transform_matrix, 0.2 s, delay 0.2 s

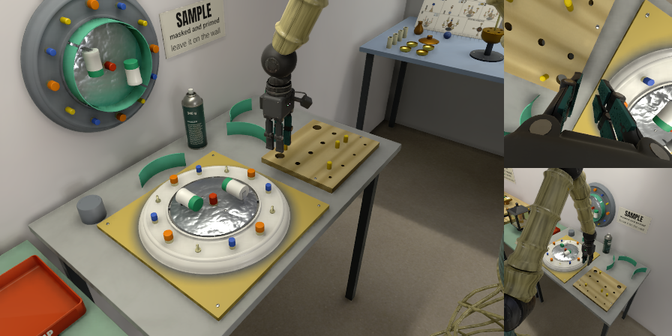R 608 -440 97, -1 1 -100, 43 90 1, 30. Base. Camera 577 494 691, 9 -80 -59, -100 -9 -3
matrix: -0.902 0.432 -0.007 0.608 0.432 0.902 0.010 -0.440 0.010 0.006 -1.000 0.097; gripper: 0.030
base: 0.000 0.000 0.000

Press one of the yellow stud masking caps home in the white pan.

matrix: -0.902 0.432 -0.010 0.594 0.432 0.902 0.005 -0.530 0.011 0.000 -1.000 0.070
